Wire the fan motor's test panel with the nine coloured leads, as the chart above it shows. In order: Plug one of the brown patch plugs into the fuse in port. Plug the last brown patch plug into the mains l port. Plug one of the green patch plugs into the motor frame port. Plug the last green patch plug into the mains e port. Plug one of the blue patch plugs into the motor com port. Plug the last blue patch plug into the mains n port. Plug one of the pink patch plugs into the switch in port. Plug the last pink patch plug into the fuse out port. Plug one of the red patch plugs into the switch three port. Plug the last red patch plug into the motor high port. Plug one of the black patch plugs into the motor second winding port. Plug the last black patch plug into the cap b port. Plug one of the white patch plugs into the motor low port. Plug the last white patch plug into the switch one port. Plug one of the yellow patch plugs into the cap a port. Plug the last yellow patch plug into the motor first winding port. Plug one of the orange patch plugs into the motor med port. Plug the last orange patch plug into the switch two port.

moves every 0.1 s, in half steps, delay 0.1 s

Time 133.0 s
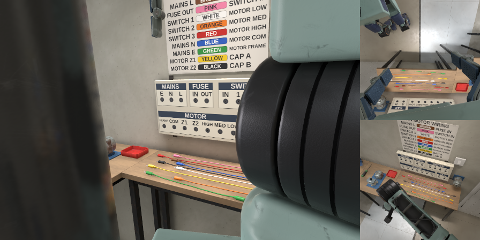C513 R473487365501600499403502524138e524422295

hold
B500501500
B500503498
B500507497
B500511495
B500514494
B500517492
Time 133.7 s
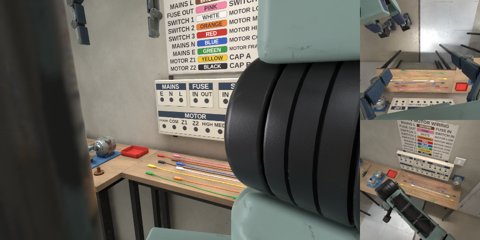C513 R471487366501600499403502525138e520422296

B500519491
B500523490
B500525489
B500528487
B500530486
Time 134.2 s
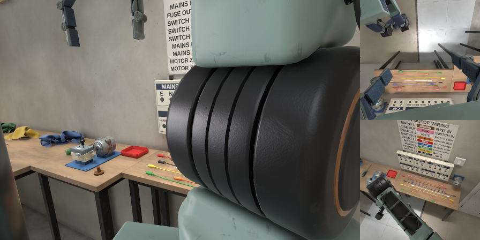C513 R462487371501600499404502529138e508422299

B501533485
B501535484
B500535484
B500537483
B500538482
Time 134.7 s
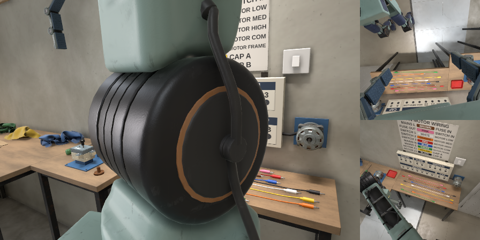C513 R450487379501600498406502534138e491422305

B501539482
B501540482
B501539482
B500538482
B500538483
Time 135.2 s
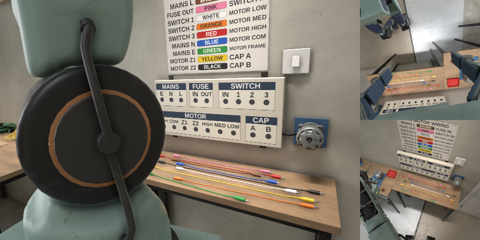C513 R436487389501600498409502541138e473422312

B500537483
B500536484
B501536484
B501534485
B500531485
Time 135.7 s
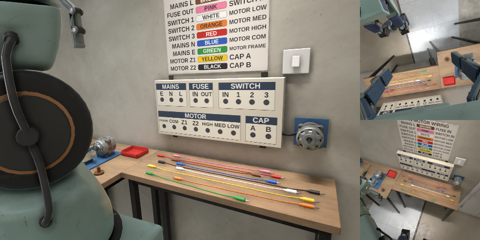C513 R423487400501600498412502547138e456422320

B500529486
B500527487
B500525489
B500522490
B500518492
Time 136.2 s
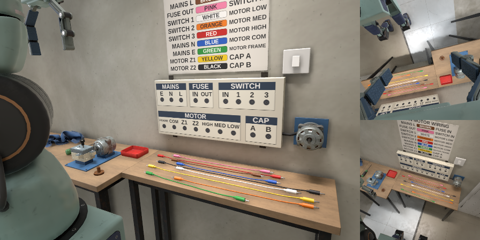C513 R415487408501600498414502551138e444422326

B500515493
B500512495
B500509496
B500505498
hold
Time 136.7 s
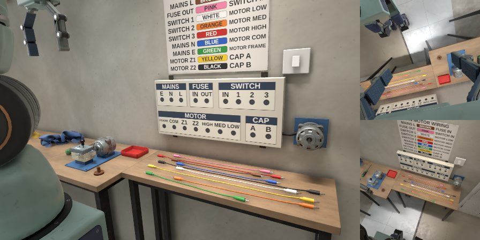C513 R412487411501600498415502552138e439422329

hold
hold
hold
hold
R500502500
R500508500e500508500
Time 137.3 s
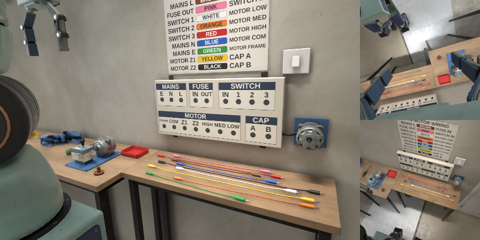C513 R412487411501600498415502552138e439422329

R500516500e500518500
R500526500e500528500
R500532500e500534500
R500540500e500540500
R500546500e498542500
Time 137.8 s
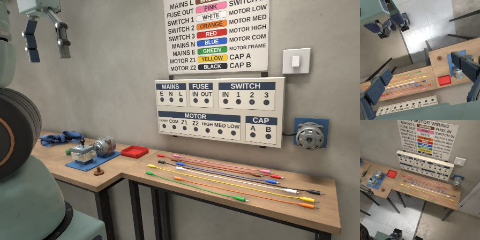C513 R412494411501600498415502552138e439429329

R500552500e496542497
R500550500e496542497
R500542500e498542500
R500542500e500542500
R500540500e500542500
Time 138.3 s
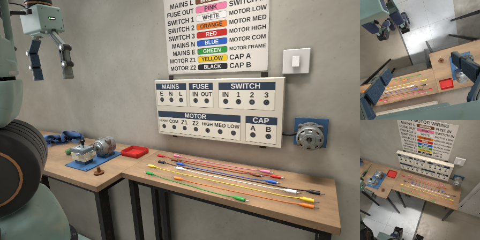C513 R412507411501600498415502552138e438441329

R500540500e500542500
R500542500e500544500
R500544500e500542500
R500542500e500542500
R500542500e500542500
